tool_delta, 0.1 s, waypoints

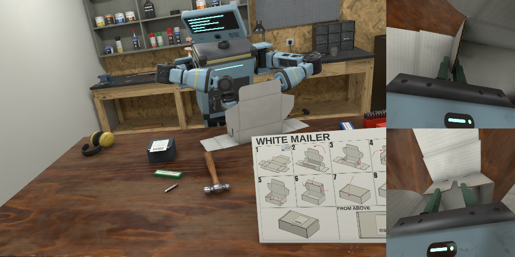R 112 548 1359, 3 100 -8, -22 9 97, 48. L 341 613 1407, 7 93 -35, -98 0 -20, 12. Base. Camera 633, -6 37 93, 99 15 0

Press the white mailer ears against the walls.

R502502515497500500495 L498500506500498500514 B500500500
